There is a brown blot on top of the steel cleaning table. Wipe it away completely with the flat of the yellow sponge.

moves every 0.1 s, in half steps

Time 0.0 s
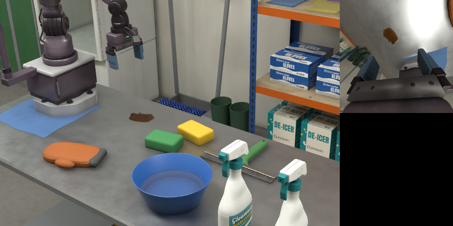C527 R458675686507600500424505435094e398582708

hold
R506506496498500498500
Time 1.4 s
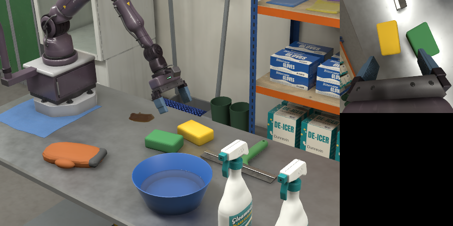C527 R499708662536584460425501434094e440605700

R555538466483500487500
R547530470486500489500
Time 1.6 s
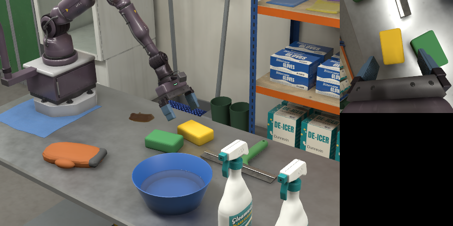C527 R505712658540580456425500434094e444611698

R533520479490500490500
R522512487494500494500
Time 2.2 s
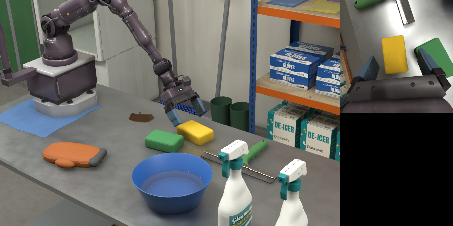C527 R509715656543577452425500434094e446617694

R506510496
R514524491500502500500
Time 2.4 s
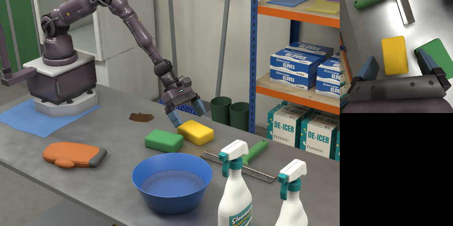C527 R510716655543577452425500434094e446617694

R520538489
R522546487
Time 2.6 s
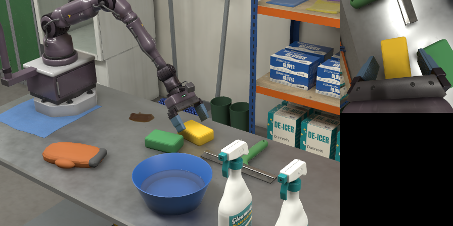C527 R512721654542577452425500434094e449622693

R518542487
R514530491
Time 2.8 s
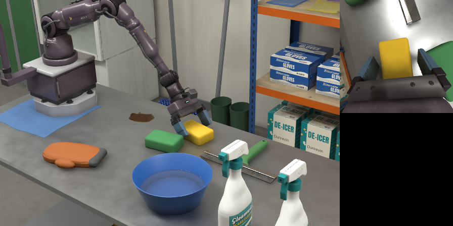C527 R514725653542577452425500434094e451627693

R508514496
R504504500
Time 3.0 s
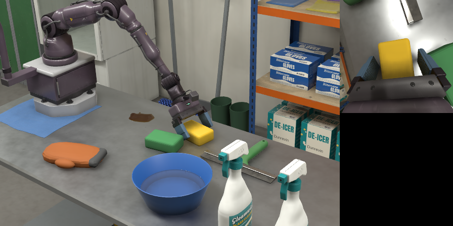C527 R514726652542577452425500434094e451629692

hold
R500500500500502500460
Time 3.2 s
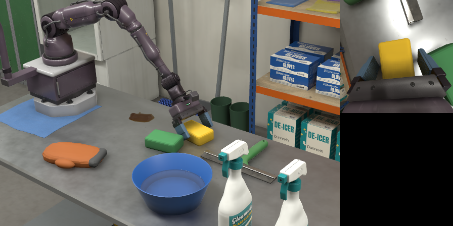C527 R515726653542577452424500434093e452629693

R500500500500502500460
R500500500500500500462
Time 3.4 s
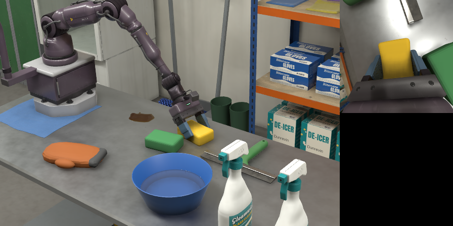C527 R515726653542577451424500435056e452629693

hold
hold
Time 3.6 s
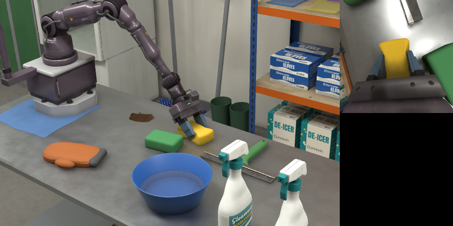C527 R515726652542576451424500435048e452629693

hold
hold
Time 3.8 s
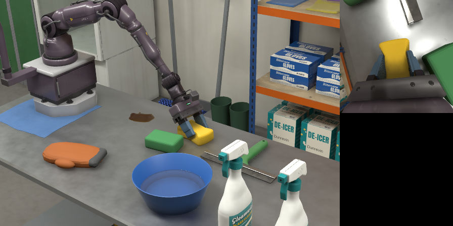C527 R515726652542576451424500435048e452629693

hold
R498488504
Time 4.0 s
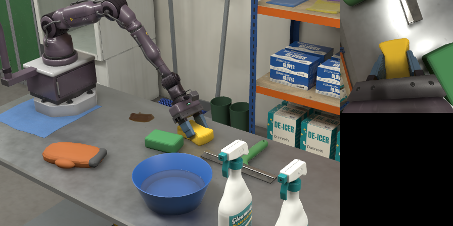C527 R515726653542577451424500435048e452629693

R494470508
R489450518
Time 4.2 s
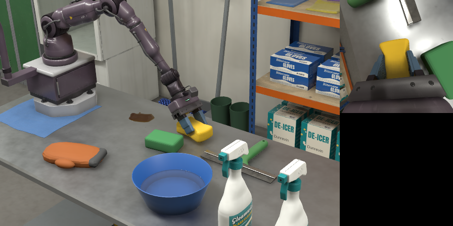C527 R514722654542577451424500435048e451626694

R479438535
R468442557
